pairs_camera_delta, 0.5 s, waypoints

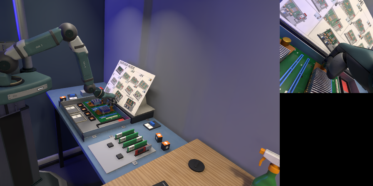R -202 95 1373, 14 85 51, 86 -36 35, 0, tips 21 44 80, 17 50 125, 6 44 75. Base. Camera 1548, 9 -91 -40

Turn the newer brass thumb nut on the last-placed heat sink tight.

position x=+2 y=+6 z=-20 rotation rx=+0.0 ry=+1.6 rz=+0.6 thumb thumb_x=+1 thumb_y=+0 thumb_z=+0 index index_x=+1 index_y=-4 index_z=-2 middle middle_x=+0 middle_y=+0 middle_z=+0 | base forward=+0 left=+0 turn_left=-0.1
